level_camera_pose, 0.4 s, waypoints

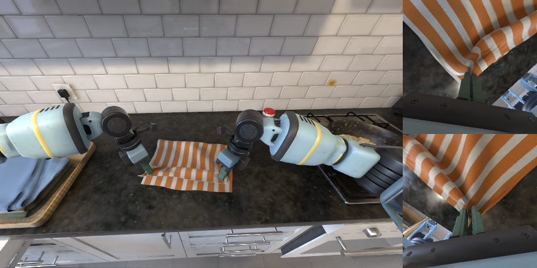R 78 445 284, -23 97 -10, 69 24 68, 10. L -185 444 303, 23 97 -10, 59 -22 -78, 3. Base. Head 0 42. Camera 1411, 0 67 74, 100 0 0
R520611321477597490569524568010 L454611326523597490559478422003 B500500500 E500500

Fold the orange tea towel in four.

R520615319479597484569526567005 L455614323520597484559475423000
